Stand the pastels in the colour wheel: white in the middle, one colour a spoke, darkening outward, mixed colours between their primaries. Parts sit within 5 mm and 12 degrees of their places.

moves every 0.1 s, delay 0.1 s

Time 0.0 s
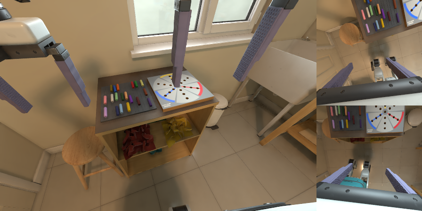C545 R523538303500600500599500515128e592485277 L434556302500600500599500515128e381500250

hold
B500500498
B500500492
B500500483
B500500475
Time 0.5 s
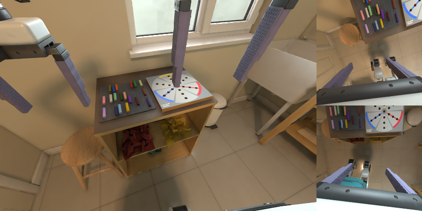C545 R523538303500600500599500515128e592485277 L434556302500600500599500515128e381500250

R501500500 B500500467
B500500459
L501500501 B500500452
B500500446
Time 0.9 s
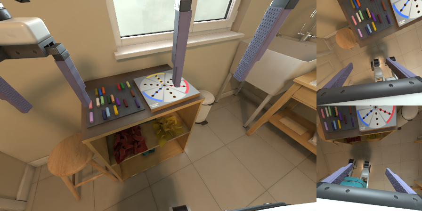C545 R523538303500600500599500515128e591485278 L434556302500600500599500515128e380500248

B500500440
B500500435
R501500500 B500500430
B500500426
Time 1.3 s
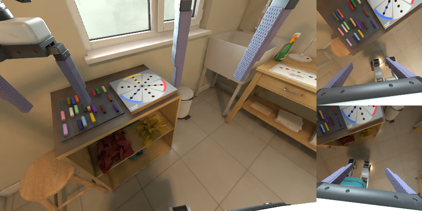C545 R523538303500600500599500515128e590485279 L434556302500600500599500515128e380500247

L501500500 B500500423
B500500421
B500500420
B500500420
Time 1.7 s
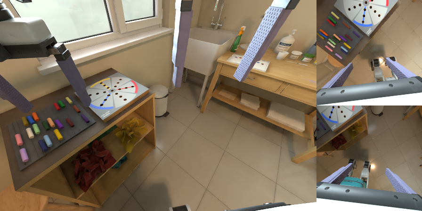C545 R523538303500600500599500515128e592485276 L435556302500600500599500515128e381500251

B500500420
B500500421
B500500424
B500500427
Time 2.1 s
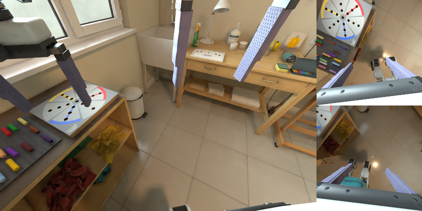C545 R523538303500600500599500515128e590485279 L434556302500600500599500515128e380500247

B500500430
B500500435
B500500441
B500500447
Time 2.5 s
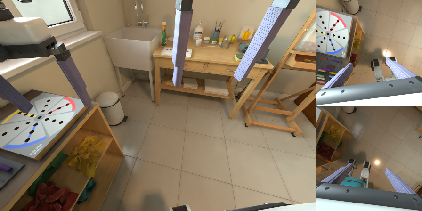C545 R523538303500600500599500515128e591485278 L434556302500600500599500515128e380500248

B500500453
L499500500 B500500460
R499500500 B500500467
L499500499 B500500475
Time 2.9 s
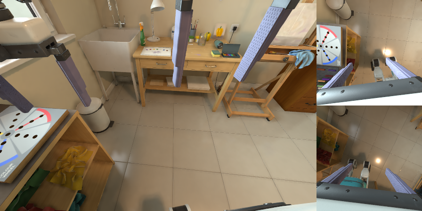C545 R523538303500600500599500515128e591485278 L434556302500600500599500515128e380500249

B500500483
R499500500 B500500492
B504500500
L499500500 B513500505
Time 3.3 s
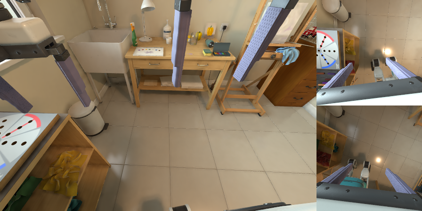C545 R523538303500600500599500515128e592485276 L434556302500600500599500515128e381500250

B526500510
B539500514
B550501517
B557501520
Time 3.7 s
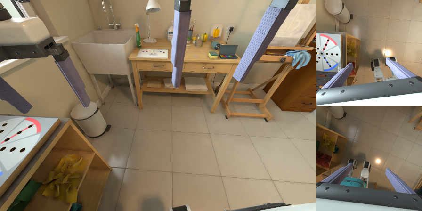C545 R523538303500600500599500515128e593485273 L434556302500600500599500515128e381501248

B560501521
B561501522
B559502521
B553501519
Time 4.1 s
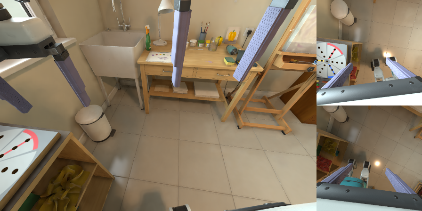C545 R523538303500600500599500515128e593485272 L434556302500600500599500515128e381501248

B545501516
B535500513
B523500509
B510500504
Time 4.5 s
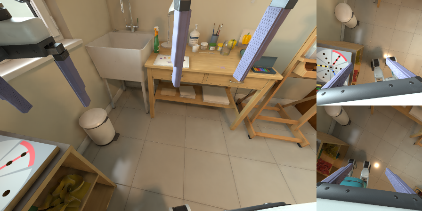C545 R523538303500600500599500515128e592485275 L434556302500600500599500515128e381500249

B502500504
B499500511
B500500521
B501500531
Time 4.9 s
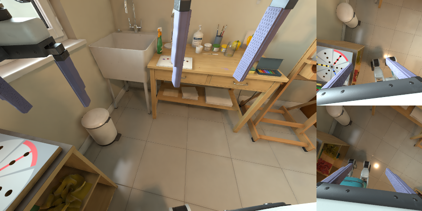C545 R523538303500600500599500515128e592485277 L434556302500600500599500515128e380501250

L499500500 B502500540
R499500500 B503500548
B503500556
B503500562
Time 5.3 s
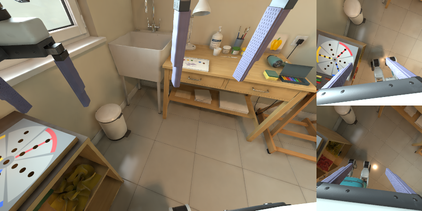C545 R523538303500600500599500515128e593485274 L434556302500600500599500515128e381501253

L499500499 B503500568
B503500572
B503501576
B503501578
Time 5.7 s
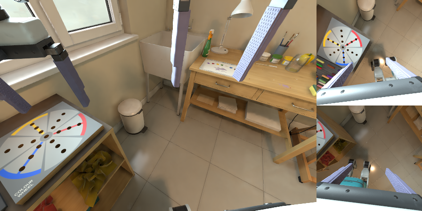C545 R523538303500600500599500515128e591485277 L434556301500600500599500515128e380501250

B502500579
B502500578
B503500577
B503500575
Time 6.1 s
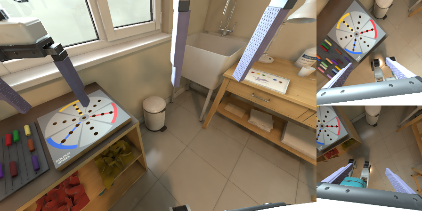C545 R523538303500600500599500515128e593485274 L434556301500600500599500515128e381501253

B503500571
B503500566
B502500560
B502500554
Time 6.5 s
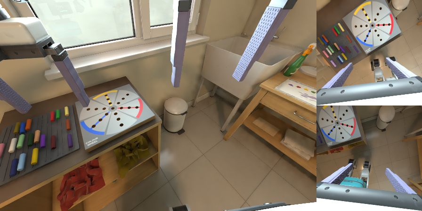C545 R523538303500600500599500515128e593485274 L434556301500600500599500515128e381501253

B502500546
L501500500 B501500537
B501501528
B501500519
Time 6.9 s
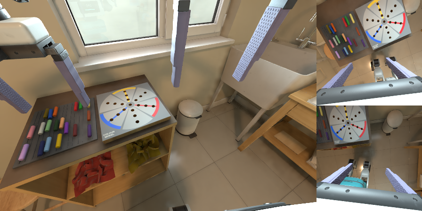C545 R523538303500600500599500515128e592485277 L434556301500600500599500515128e380501250

L500500501 B500500510
R502500500 L501500501
hold
hold
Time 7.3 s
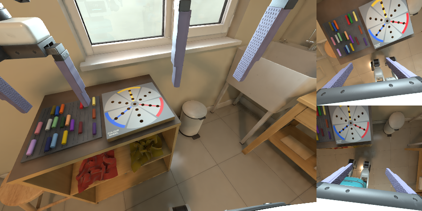C545 R523538303500600500599500515128e592485277 L434556302500600500599500515128e380501250

hold
L497500507504499501460
L494501515508498502460
L491507524513496503460
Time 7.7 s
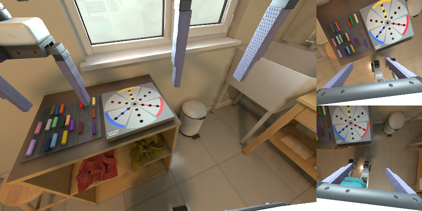C545 R523538303500600500599500515128e592485277 L433556304499600504599500516128e380501250

L488516533518495505500
L485526539520495506500e493508497
L484535541521494505460e493512500
L484540542522494505460e493516504
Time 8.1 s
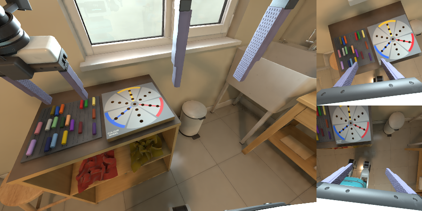C545 R523538303500600500599500515128e592485277 L427565319490595530597503524077e378503249

L484542542522494506460e496517510
L485541540521495506476e499518514
L487538536520495505500
L491529526516496503500
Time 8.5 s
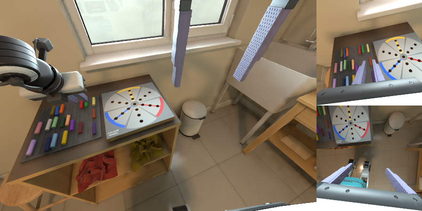C545 R523538303500600500599500515128e592485277 L420583337479580556594502533024e377510253

L494519517511498502500
L497509508506499502500
L499503502
hold
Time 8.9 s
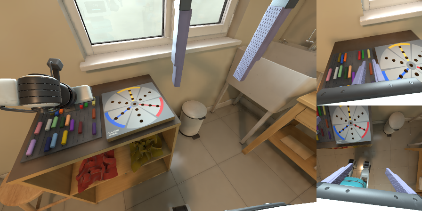C545 R523538303500600500599500515128e592485277 L418590343474570566593500536024e377516259

hold
L500514499
L500527498
L500531498
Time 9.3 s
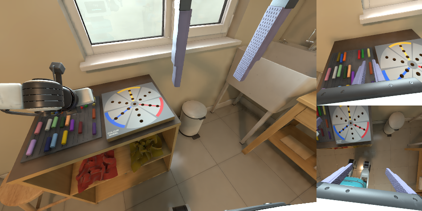C545 R523538303500600500599500515128e592485277 L418596343474571566593500536024e378519260

L500528497500499499500
L500517498
L500506499
hold
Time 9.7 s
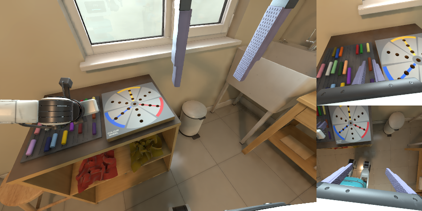C545 R523538303500600500599500515128e592485277 L418603342474571566593499537024e378523262

hold
L500505499
L501510499500500501500e503501505
L501512499
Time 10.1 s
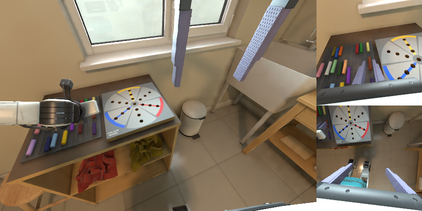C545 R523538303500600500599500515128e592485277 L419606342474571566593500537024e378524263

L501511499
L500510499
L500507500500500500486
L500503500
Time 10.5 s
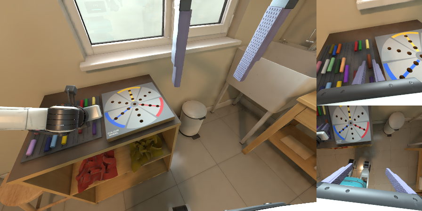C545 R523538303500600500599500515128e592485277 L419610341473571566593500537024e379526265

hold
hold
hold
hold
L501499501499499499500
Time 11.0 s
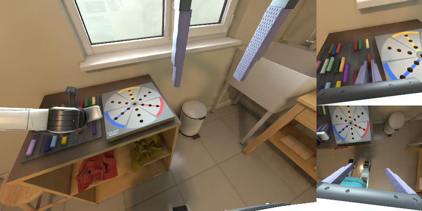C545 R523538303500600500599500515128e592485277 L419610341474571566593500537013e379526265

L504494503499497496500
L509488507498493492500
L519479515496485483500
L531472523495477473500
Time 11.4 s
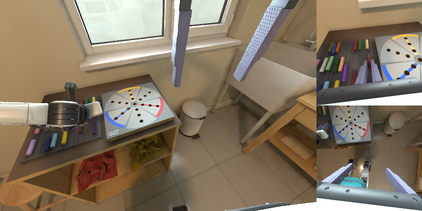C545 R523538303500600500599500515128e592485277 L421608343475573563590495542013e380525266

L541470528493471466500
L547472531493468462500
L551481532493467460500
L551491533493466459500e522513521
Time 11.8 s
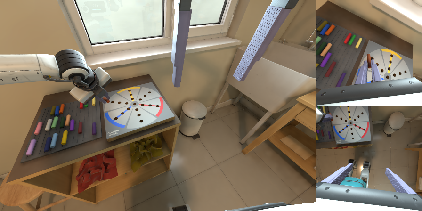C545 R523538303500600500599500515128e592485277 L440594357495589545546462580013e391524276

L552499533493465459500
L553504533493466460500
L552508532493466460500
L550509531493467461500
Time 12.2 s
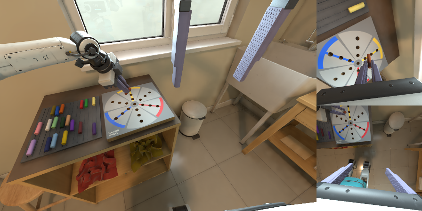C545 R523538303500600500599500515128e592485277 L464594371528587540475467591013e401534284

L543508527494471466500
L535507522495476473500
L521506513498485483500
L509504505500493493500
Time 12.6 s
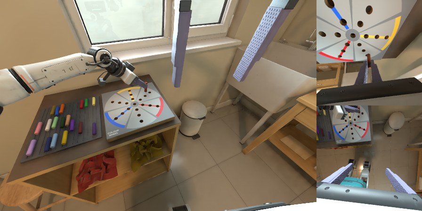C545 R523538303500600500599500515128e592485277 L482597382549573548432498573013e407543287

L502502501500498498500
hold
hold
L500504499
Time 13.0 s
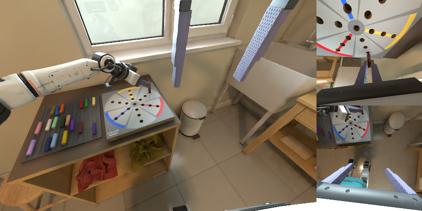C545 R523538303500600500599500515128e592485277 L483597383550571550429500570013e407544287

L500507499
L500511499
L500513500
L500512500
